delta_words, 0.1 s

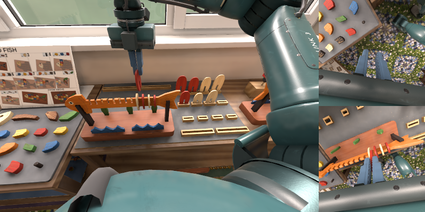R -68 180 341, 0 100 0, 100 0 -8, 5. L -411 183 80, -1 100 0, 73 1 -68, 17. Base. Head -24 45. Camera 1173, 0 71 71, 100 0 0

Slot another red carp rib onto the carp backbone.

R left 31 down 15 near 9 ccw 6 L right 0 B500500500 E500500
